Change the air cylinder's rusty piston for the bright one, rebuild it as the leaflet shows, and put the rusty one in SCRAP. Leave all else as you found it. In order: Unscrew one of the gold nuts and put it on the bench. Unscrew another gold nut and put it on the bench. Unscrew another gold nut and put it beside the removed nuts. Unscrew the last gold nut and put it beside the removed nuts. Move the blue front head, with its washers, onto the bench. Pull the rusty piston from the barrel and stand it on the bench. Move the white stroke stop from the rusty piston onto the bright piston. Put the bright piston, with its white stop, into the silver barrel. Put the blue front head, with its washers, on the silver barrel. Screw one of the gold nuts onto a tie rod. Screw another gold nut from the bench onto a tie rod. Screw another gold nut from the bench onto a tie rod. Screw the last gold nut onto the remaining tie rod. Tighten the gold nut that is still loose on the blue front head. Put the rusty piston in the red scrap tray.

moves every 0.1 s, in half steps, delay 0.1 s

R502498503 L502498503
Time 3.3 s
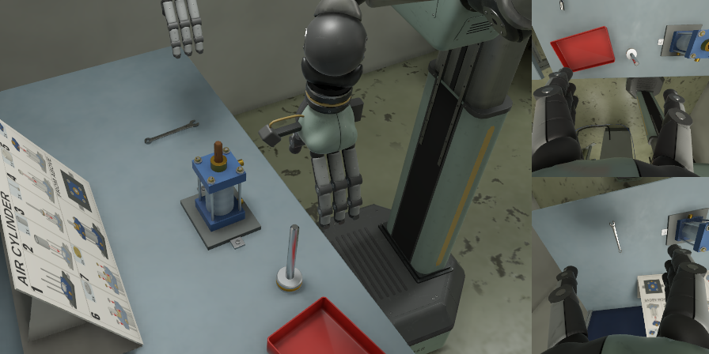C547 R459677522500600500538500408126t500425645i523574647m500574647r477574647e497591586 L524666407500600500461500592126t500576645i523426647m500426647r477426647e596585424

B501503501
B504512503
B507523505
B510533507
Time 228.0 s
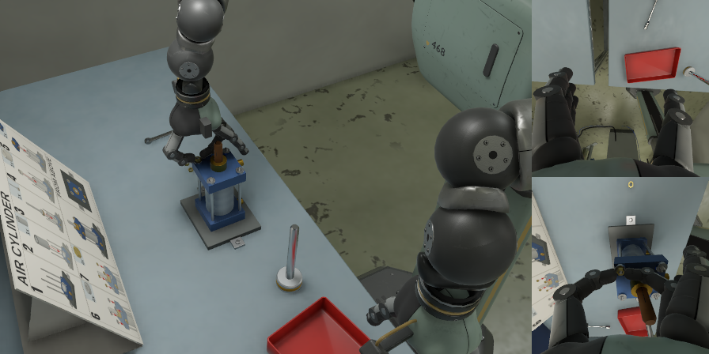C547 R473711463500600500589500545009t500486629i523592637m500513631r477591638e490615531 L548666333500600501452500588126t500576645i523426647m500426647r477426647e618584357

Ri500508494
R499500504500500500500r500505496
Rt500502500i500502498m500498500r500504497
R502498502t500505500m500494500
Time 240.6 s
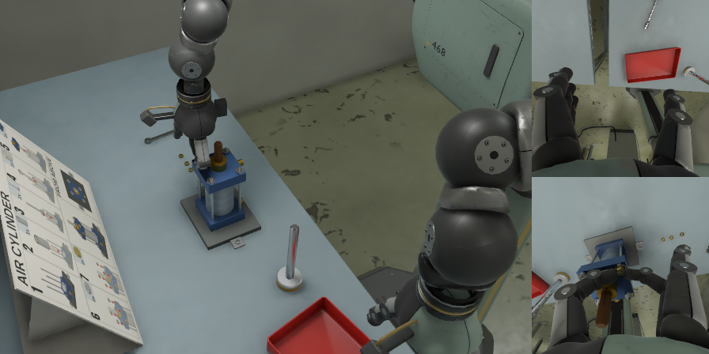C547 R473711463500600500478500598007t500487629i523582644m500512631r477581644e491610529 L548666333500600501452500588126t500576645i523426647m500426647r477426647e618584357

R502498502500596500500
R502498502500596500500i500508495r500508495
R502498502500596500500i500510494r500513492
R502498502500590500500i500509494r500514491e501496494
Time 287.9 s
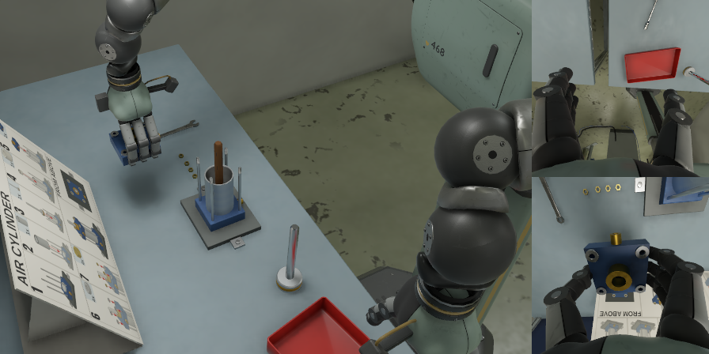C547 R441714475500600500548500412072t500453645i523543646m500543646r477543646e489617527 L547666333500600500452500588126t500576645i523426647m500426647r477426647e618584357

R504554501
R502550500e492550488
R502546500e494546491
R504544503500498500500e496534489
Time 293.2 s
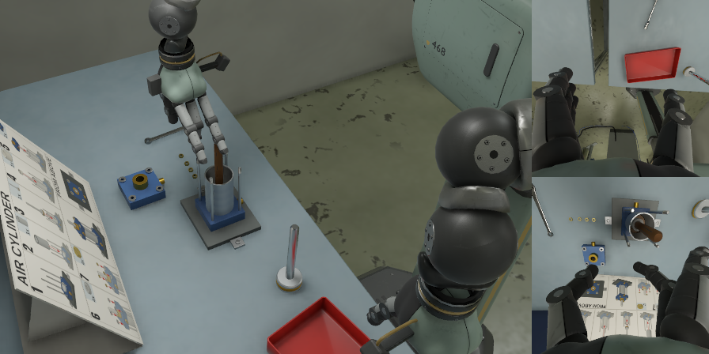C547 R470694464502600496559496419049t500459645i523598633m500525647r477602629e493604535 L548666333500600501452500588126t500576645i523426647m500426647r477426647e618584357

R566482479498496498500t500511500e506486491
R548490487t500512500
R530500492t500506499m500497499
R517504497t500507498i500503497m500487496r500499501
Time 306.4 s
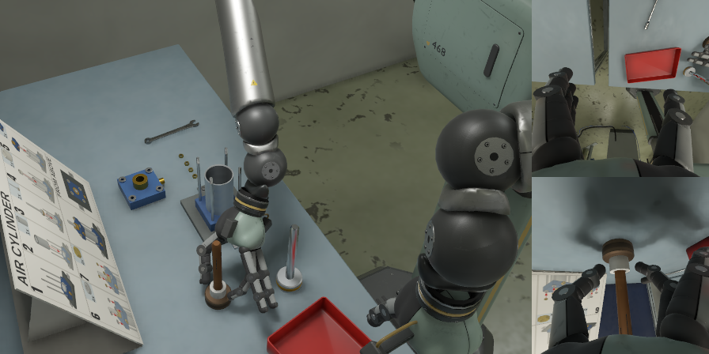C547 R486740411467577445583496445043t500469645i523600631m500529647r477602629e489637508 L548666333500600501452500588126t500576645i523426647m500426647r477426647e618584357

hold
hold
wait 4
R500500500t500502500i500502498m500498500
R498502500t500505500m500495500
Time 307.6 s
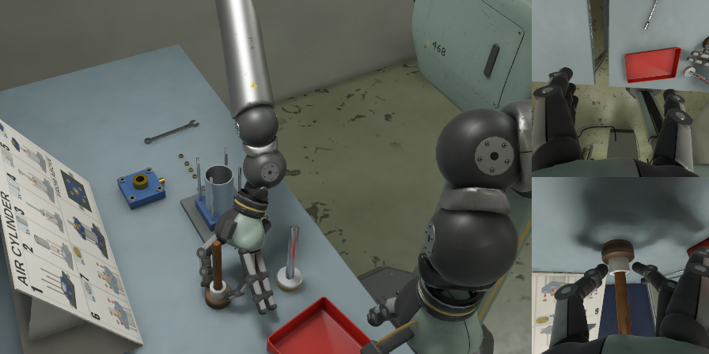C547 R485740410467577445583496445034t500473645i523599632m500525647r477602629e489638508 L548666333500600501452500588126t500576645i523426647m500426647r477426647e618584357

Rt500505500m500495500
Rt500499500m500495500
Rt500502499m500497499
Rt500505498i500502498m500492497r500498501
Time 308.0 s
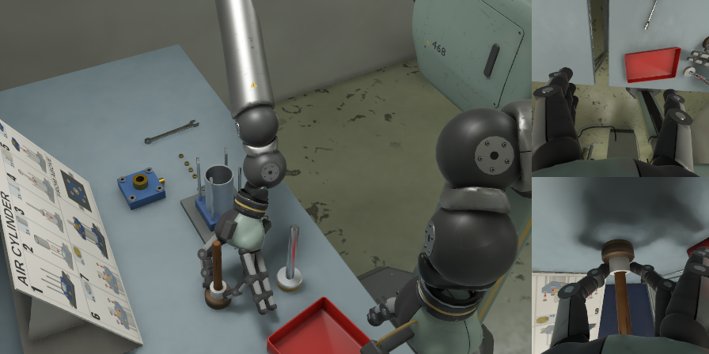C547 R485740410467577445583496445026t500476645i523599632m500520647r477602629e489638508 L548666333500600501452500588126t500576645i523426647m500426647r477426647e618584357

Rt500510497i500498501m500488495r500495504
Rt500510497i500495504m500486495r500494505
Rt500510497i500495504r500494505
Ri500496503r500494505
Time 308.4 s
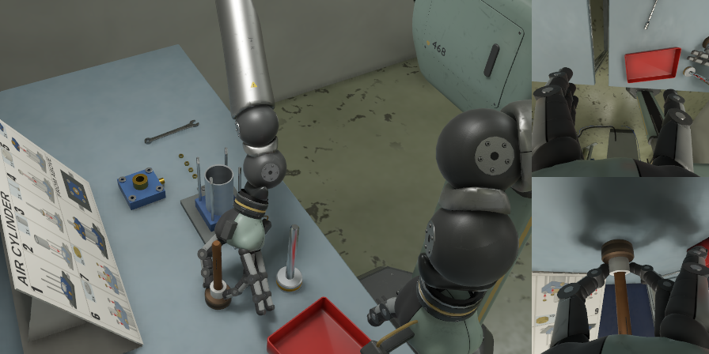C547 R485740410467577445583496445024t500477644i523594636m500519646r477598633e489638508 L548666333500600501452500588126t500576645i523426647m500426647r477426647e618584357

Rr500493505
R502496502i500498502r500493505
R502484502
R500468502r500495503
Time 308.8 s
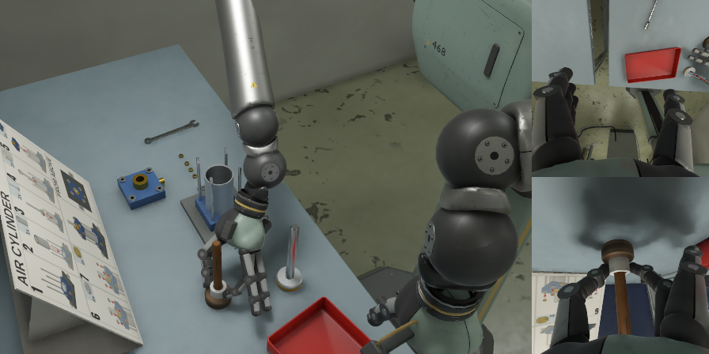C547 R485740410467577445583496445024t500477644i523590639m500519646r477590639e489638508 L548666333500600501452500588126t500576645i523426647m500426647r477426647e618584357

R502452502
R501442504e500462508
R501430504i500501499r500498501e502452511
R502420502e503450513
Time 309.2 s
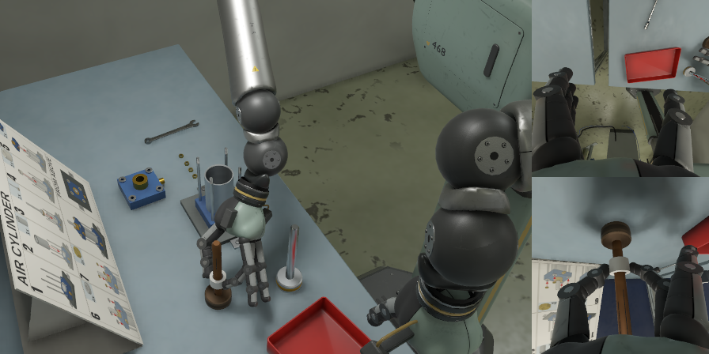C547 R485731410467576445583496445024t500477644i523588641m500519646r477585642e489631510 L548666333500600501452500588126t500576645i523426647m500426647r477426647e618584357

R500412500i500501499r500497501e505446513
R502410502e507444514
R502416502r500497501
R502428502r500496502
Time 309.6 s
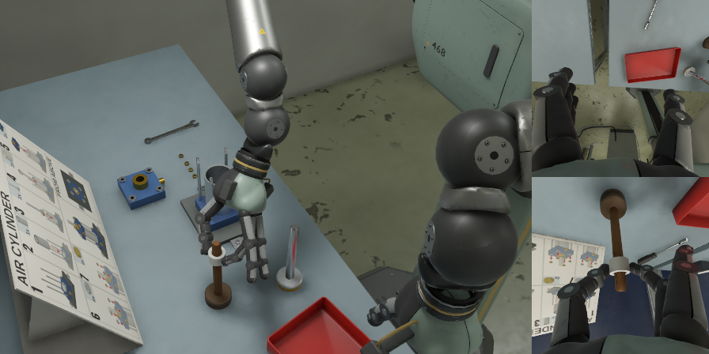C547 R485712410467576445583496445024t500477644i523584643m500519646r477582643e490619513 L548666333500600501452500588126t500576645i523426647m500426647r477426647e618584357

R503440505500496500500
R511454506500490500500
R522468511500486500500
R534482515500482500500e501488523
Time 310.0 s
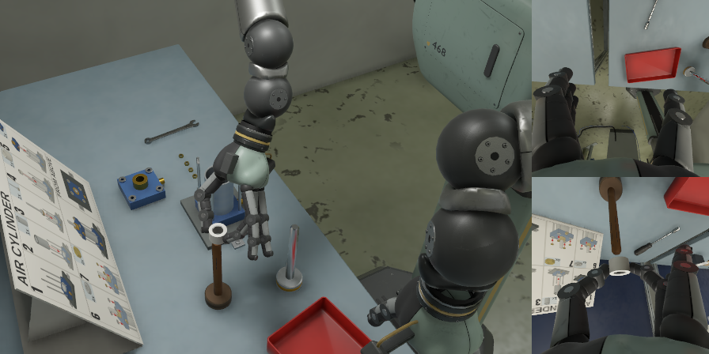C547 R487699410469577444585496448024t500477644i523584643m500519646r477579645e491612517 L548666333500600501452500588126t500576645i523426647m500426647r477426647e618584357

R547492518500474500500e499494526
R561496523500470500500e496504532
R566498526500468500500e495506534
R570500527500464500500e498504532
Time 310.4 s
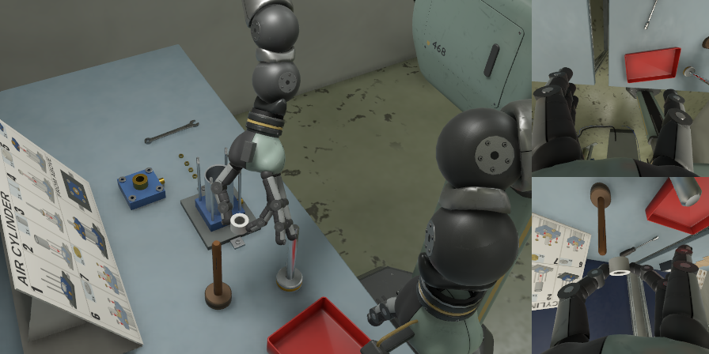C547 R497697414480577439593496464024t500477644i523584643m500519646r477578645e491611524 L548666333500600501452500588126t500576645i523426647m500426647r477426647e618584357

R566500526498466500500e498504528
R563498523498468500500
R553498519500474500500
R542500517500480500500
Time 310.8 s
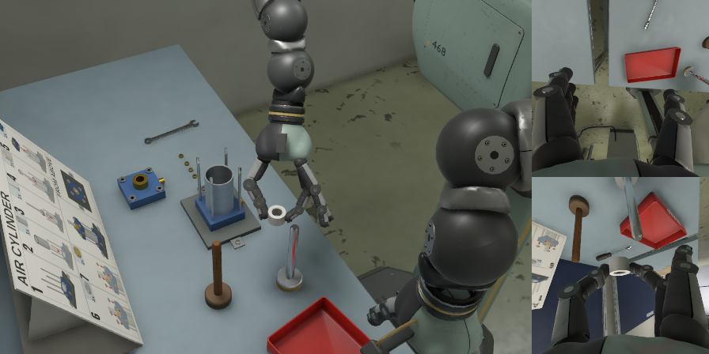C547 R512697419496576436599496489024t500477644i523584643m500519646r477578645e491611530 L548666333500600501452500588126t500576645i523426647m500426647r477426647e618584357

R528506512500484498500
R515512507500488498500
R507508504
R504502503500498500500
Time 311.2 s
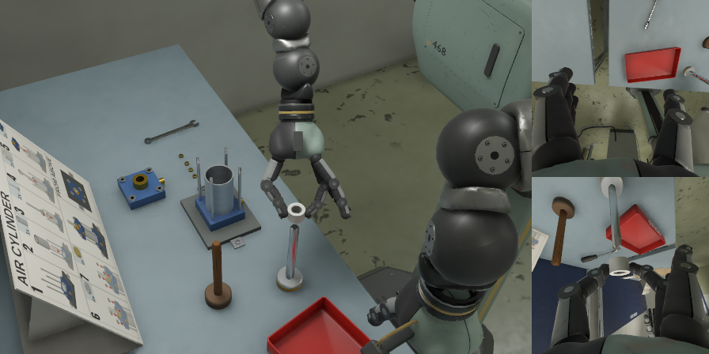C547 R518699421504577436600496502024t500477644i523584643m500519646r477578645e490613532 L548666333500600501452500588126t500576645i523426647m500426647r477426647e618584357

hold
hold
hold
R500502502
R500506502
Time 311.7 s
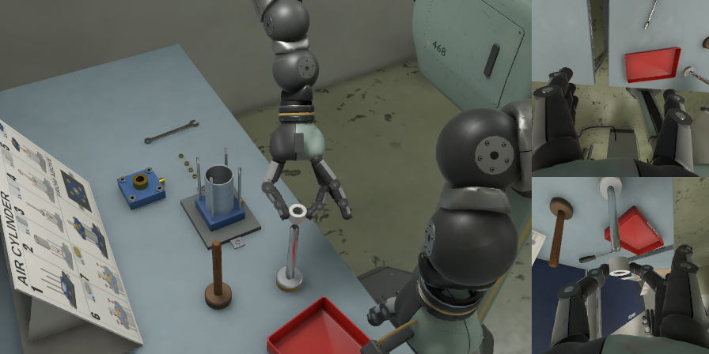C547 R519699421505577436600496503024t500477644i523584643m500519646r477578645e490613532 L548666333500600501452500588126t500576645i523426647m500426647r477426647e618584357

R499508504
R499508504
R500508502
R502508502
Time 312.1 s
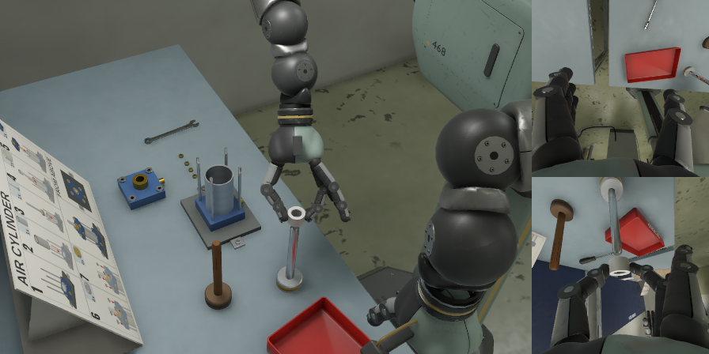C547 R518701421505577436600496502024t500477644i523584643m500519646r477578645e490615532 L548666333500600501452500588126t500576645i523426647m500426647r477426647e618584357

R502510502
R502510502
R502508502
R502508502
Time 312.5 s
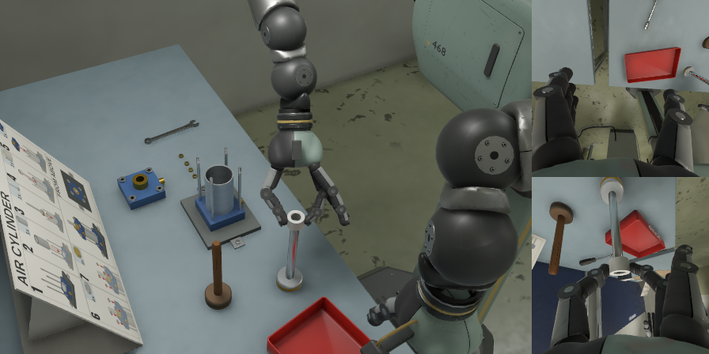C547 R518703421505577436600496502024t500477644i523584643m500519646r477578645e489616531 L548666333500600501452500588126t500576645i523426647m500426647r477426647e618584357

R501510504
R501510504
R502508502
R502508502e499504496
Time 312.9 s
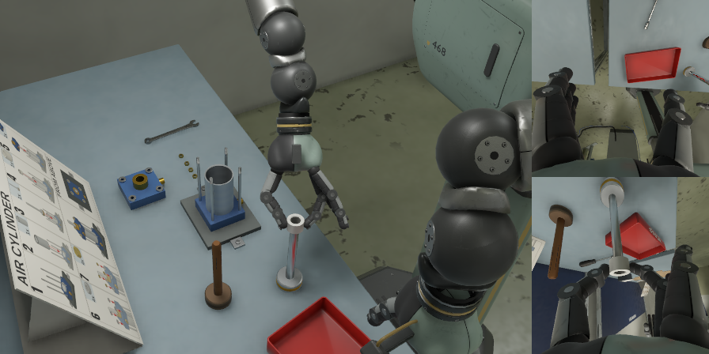C547 R518706421505577436600496502024t500477644i523584643m500519646r477578645e489618531 L548666333500600501452500588126t500576645i523426647m500426647r477426647e618584357

R500506502e501498494
Re500500498
hold
hold
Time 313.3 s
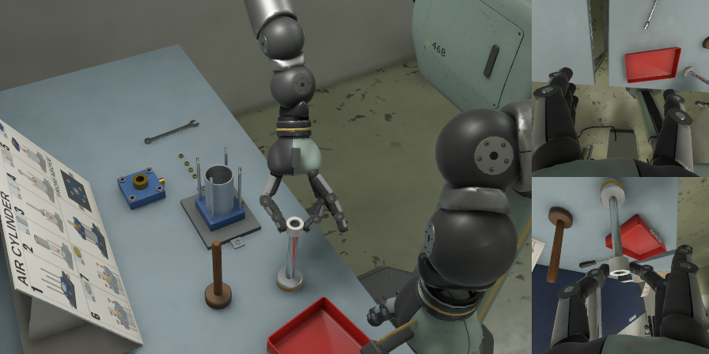C547 R518707421505577436600496503024t500477644i523584643m500519646r477578645e489618530 L548666333500600501452500588126t500576645i523426647m500426647r477426647e618585357

hold
R501516504
R501534504
R502550502
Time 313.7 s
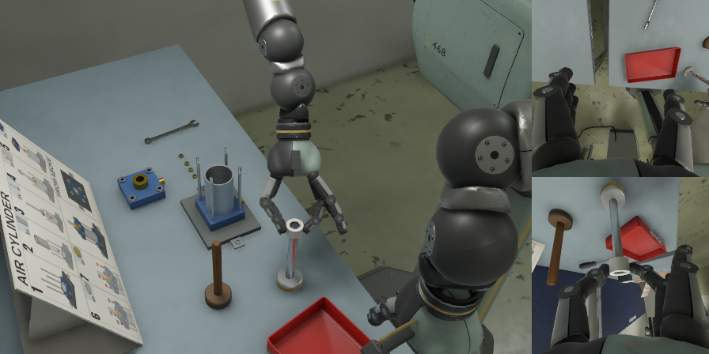C547 R518710421505577436600496502024t500477644i523584643m500519646r477578645e488619530 L548666333500600501452500588126t500576645i523426647m500426647r477426647e618585357

R502564502e493546484
R502578502e493554486
R502584502e495560487
R501576504e497554485
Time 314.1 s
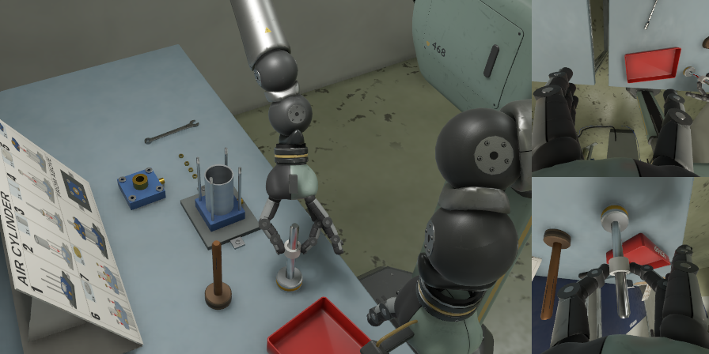C547 R518725421505577436600496503024t500477644i523584643m500519646r477578645e487629527 L548666333500600501452500588126t500576645i523426647m500426647r477426647e618585357

R501562504
R501546504
R503534505
R502514502
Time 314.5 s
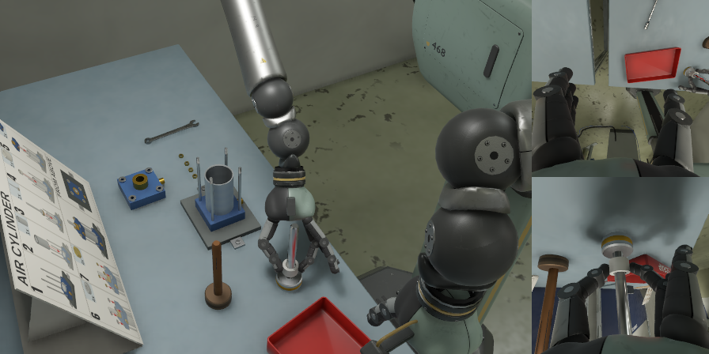C547 R518738421505577436600496503024t500477644i523584643m500519646r477578645e487640524 L548666333500600501452500588126t500576645i523426647m500426647r477426647e618585357

hold
hold
R502498502
R500502502
R500504502e501516506
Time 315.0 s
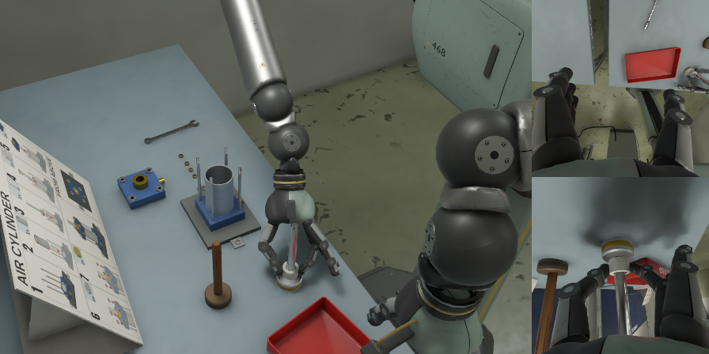C547 R518740421505577436600496503024t500477644i523584643m500519646r477578645e487641524 L548666333500600501452500588126t500576645i523426647m500426647r477426647e618585357

R502504502e500518508
R502504502e500518508
R502502502
R502504502
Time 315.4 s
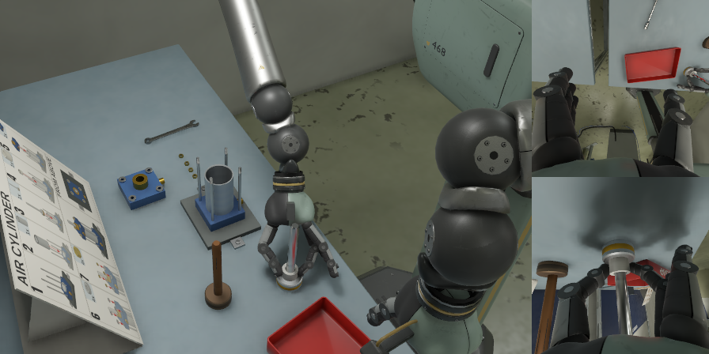C547 R518741421505577436600496503024t500477644i523584643m500519646r477578645e487645526 L548666333500600501452500588126t500576645i523426647m500426647r477426647e618584357

R502498502
hold
hold
hold
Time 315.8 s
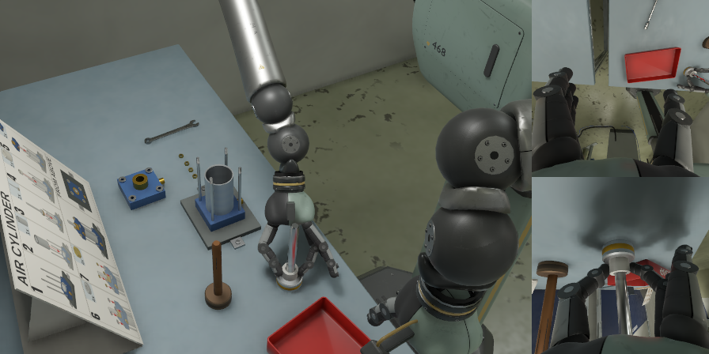C547 R518741421505577436600496503024t500477644i523584643m500519646r477578645e487645526 L548666333500600501452500588126t500576645i523426647m500426647r477426647e618585357

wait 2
Rt500506498i500503498m500491497
Rt500501500i500501500m500498500
R502500502t500499500m500501500
hold
Rt500499500
Rt500499500i500499501m500501500
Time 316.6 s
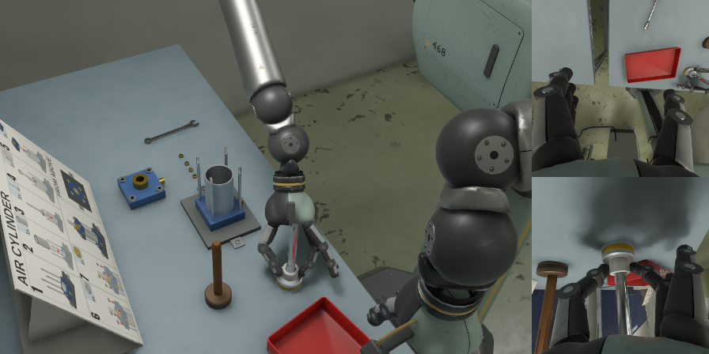C547 R518741421505577436600496503027t500476645i523584643m500521647r477578645e487645526 L548666333500600501452500588126t500576645i523426647m500426647r477426647e618584357

Rt500496500i500503498m500505500r500504498
Rt500495500m500505500
Rt500497500i500506496r500508496
Rt500499500i500512491r500514492
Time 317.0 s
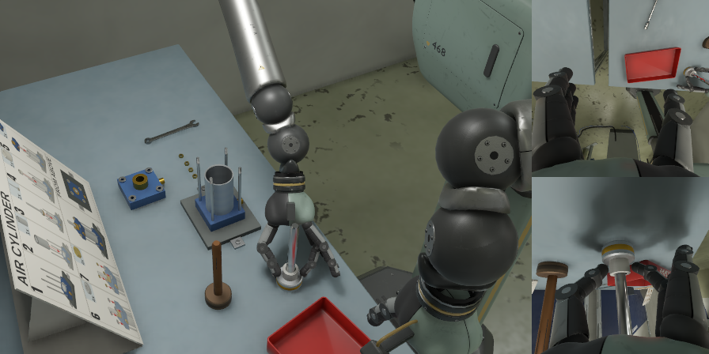C547 R518741421505577436600496503035t500472645i523584643m500525647r477581644e487645526 L548666333500600501452500588126t500576645i523426647m500426647r477426647e618584357

Ri500511493r500513491
Ri500514489r500511492
R501494504i500510492r500509493
R501480506i500507494r500507494
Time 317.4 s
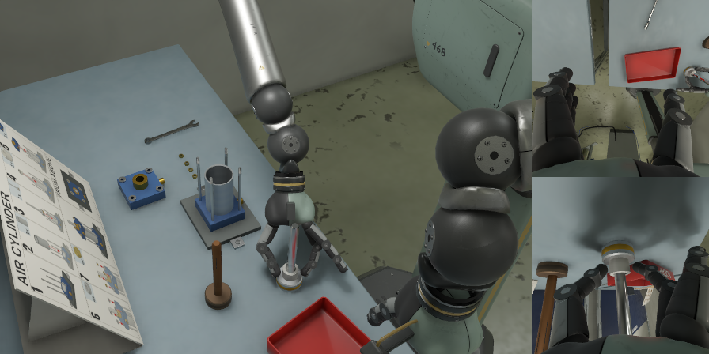C547 R518741421505577436600496503036t500472645i523597634m500526647r477596634e487645526 L548666333500600501452500588126t500576645i523426647m500426647r477426647e618584357

R500466510i500504496r500504496
R499450514
R502440513502500500500r500502498
R502438509508500500500r500502498e501444496
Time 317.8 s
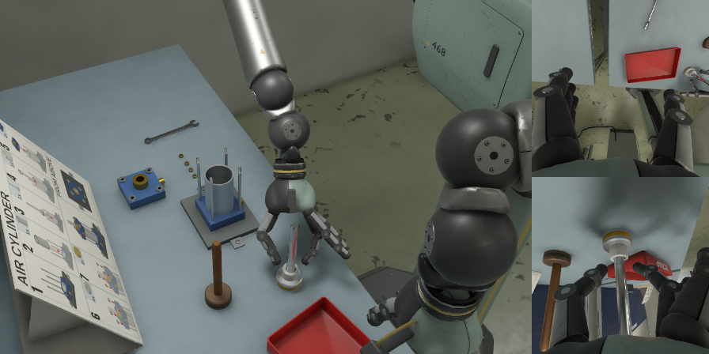C547 R518732423505577436600496502036t500472645i523602630m500526647r477598633e487641529 L548666333500600501452500588126t500576645i523426647m500426647r477426647e618584357

R501446504516498499500e503436474
R500458498524498501500r500505496e507436448
R501472496533498501500e513436427
R501476494536498501500
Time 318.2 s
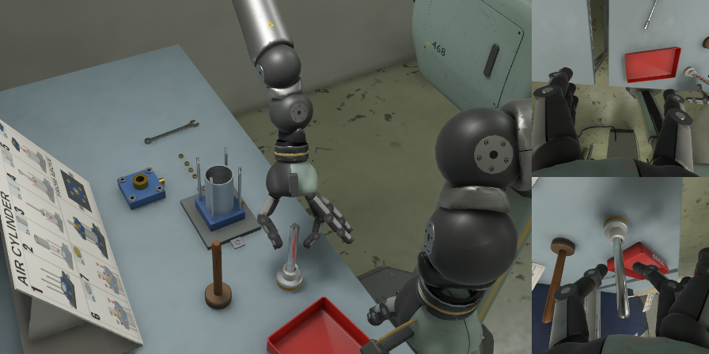C547 R518722424505585447600496503036t500472645i523602629m500526647r477598633e487628525 L548666333500600500452500588126t500576645i523426647m500426647r477426647e618585357

R501478494538498502500
R502476492536498501500r500502498
R502476492537498499500
R502478492537498499500 L501498504
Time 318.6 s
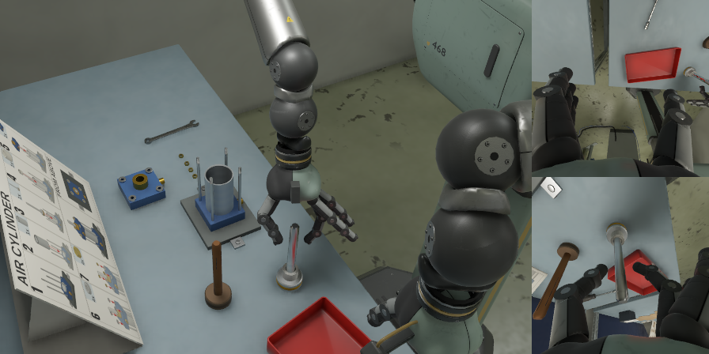C547 R518718422505596473600495503036t500472645i523602629m500526647r477601630e492616507 L548666333500600501452500588126t500576645i523426647m500426647r477426647e618584357

R502478490535500501500r500502498
R502478488530500502500
R502480492522498500500r500503497
R500488498512498500500
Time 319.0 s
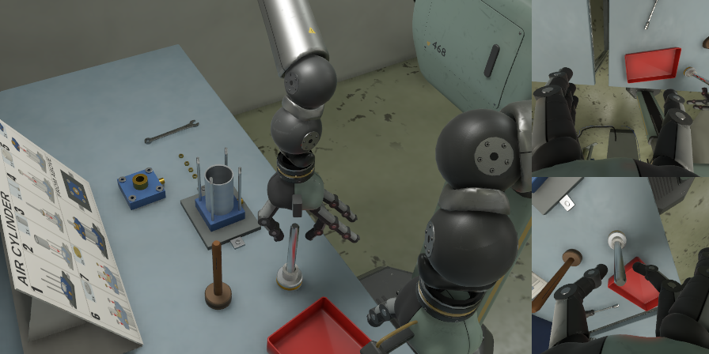C547 R518713420505600497600495502036t500472645i523602629m500526647r477601631e500610491 L548666333500600501452500588126t500576645i523426647m500426647r477426647e618584357

hold
hold
hold
hold
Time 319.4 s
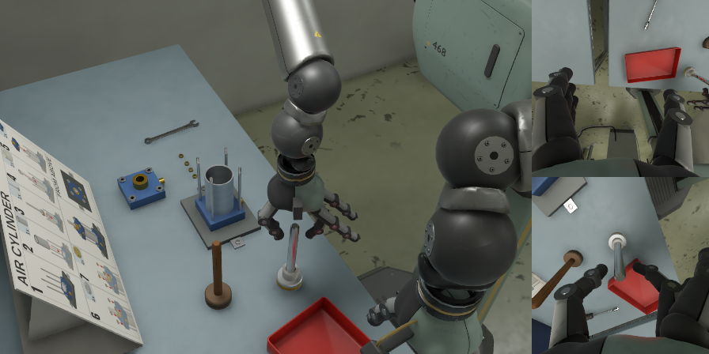C547 R518712420505600500600495503036t500472645i523602629m500526647r477601631e503609487 L548666333500600500452500588126t500576645i523426647m500426647r477426647e618584357

hold
hold
Rm500499500r500502498
Rt500504500m500496500
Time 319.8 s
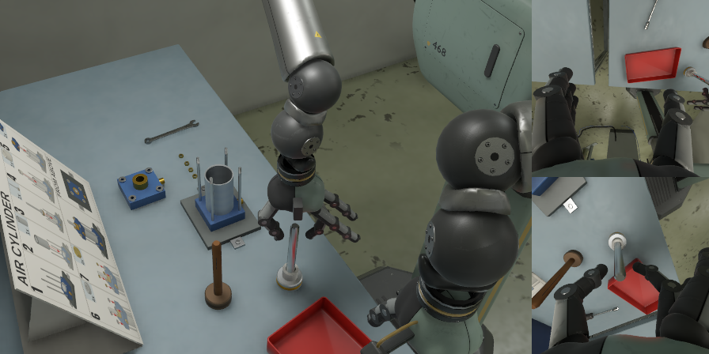C547 R518712420505600500600495503036t500472645i523602629m500526647r477601631e503609487 L548666333500600501452500588126t500576645i523426647m500426647r477426647e618584357

Rm500495500
Rt500504500m500495500
Rt500504500m500495500
Rt500504500m500495500
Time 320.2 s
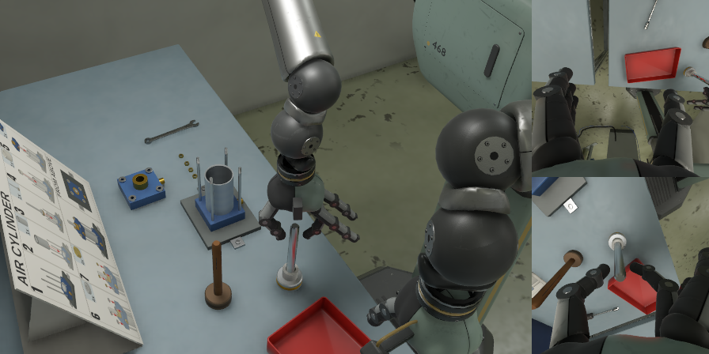C547 R518712420505600500600495503028t500476645i523602629m500521647r477600632e503609487 L548666333500600501452500588126t500576645i523426647m500426647r477426647e618584357

Rt500504500m500495500
Rt500504500m500495500
Rt500504500m500495500
Rt500504500m500495500
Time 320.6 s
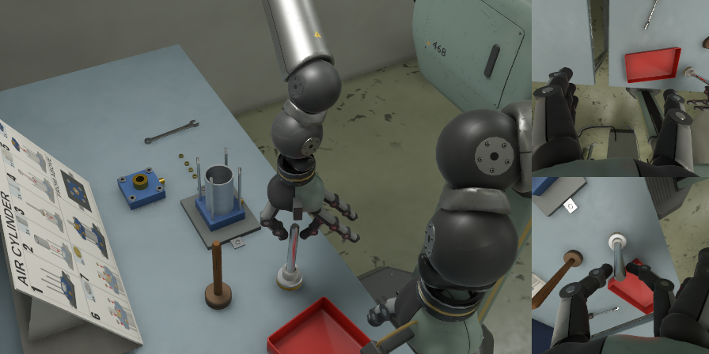C547 R518712420505600500600495503017t500480645i523602629m500515647r477600632e503609487 L548666333500600501452500588126t500576645i523426647m500426647r477426647e618584357

Rt500504500m500495500
Rt500504501m500499500
Rt500503499i500499501m500493497r500502498
Rt500509496i500497503m500483492r500499500
Rt500515493i500495504m500475487r500496503
Rt500515493i500494505m500475487r500495504
